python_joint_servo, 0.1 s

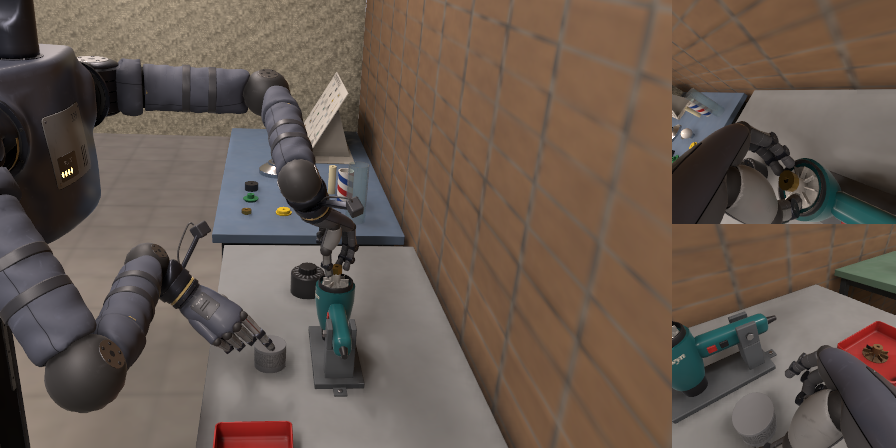R joints 43 24 -96 121 -11 -97 148, 419 2 86, 42 49 -77, 76 -65 0, 57, tips 15 -3 125, 15 96 125, 6 43 75, -10 40 66, -22 39 59. L joints 89 21 -105 94 61 -100 134, 557 127 170, 0 -1 -100, -50 -86 0, 28, tips 14 -25 124, 24 -68 125, 6 -68 125, -10 -40 66, -21 -39 59. Torso joints 738. Camera 612 -1001 735, -5 92 -39, 100 8 5
right.servo_j([0.757, 0.426, -1.667, 2.111, -0.197, -1.698, 2.582])
right.gripper.move(0.057)
right.move_thumb(0.015, -0.003, 0.125)
right.move_index(0.015, 0.096, 0.125)
right.move_middle(0.006, 0.043, 0.075)
right.move_ring(-0.010, 0.040, 0.066)
right.move_little(-0.022, 0.039, 0.059)
left.servo_j([1.554, 0.367, -1.834, 1.638, 1.070, -1.751, 2.345])
left.gripper.move(0.028)
left.move_thumb(0.014, -0.025, 0.124)
left.move_index(0.024, -0.068, 0.125)
left.move_middle(0.006, -0.068, 0.125)
left.move_ring(-0.010, -0.040, 0.066)
left.move_little(-0.021, -0.039, 0.059)
torso.move(0.738)

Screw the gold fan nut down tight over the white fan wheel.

right.servo_j([0.753, 0.427, -1.672, 2.102, -0.203, -1.690, 2.587])
right.move_middle(0.006, 0.044, 0.074)
right.move_ring(-0.010, 0.040, 0.065)
left.servo_j([1.566, 0.240, -1.873, 1.388, 1.334, -1.851, 2.669])
left.move_thumb(0.015, -0.025, 0.123)
left.move_little(-0.021, -0.039, 0.060)
torso.move(0.742)
